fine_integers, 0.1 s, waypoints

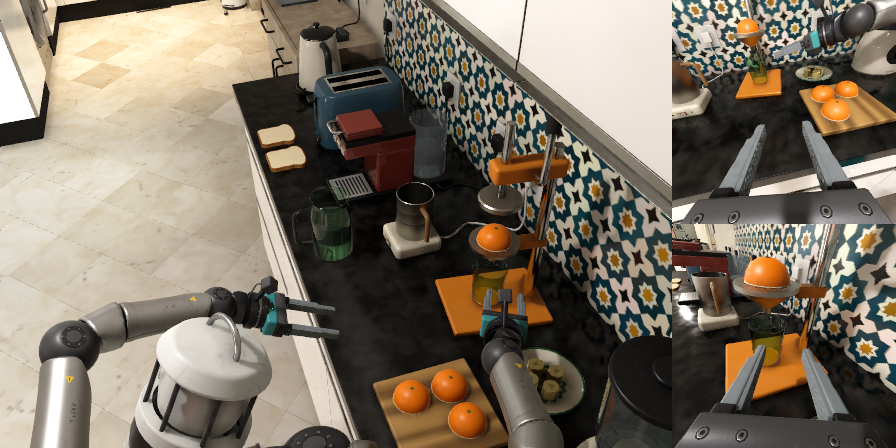R 316 -642 122, 81 -49 -32, -52 -85 0, 50. L 372 -291 116, -13 -91 -40, -99 15 -1, 50. Camera -444 -113 1060, 75 -19 -64, -28 -96 -5
31552,-64151,12179,22378,-6278,16073,4961,37227,-29057,11608,13709,-15979,9031,5035

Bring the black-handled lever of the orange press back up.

30515,-57415,13841,22375,-6315,16054,4961,37246,-29058,11610,13640,-16057,8958,5035
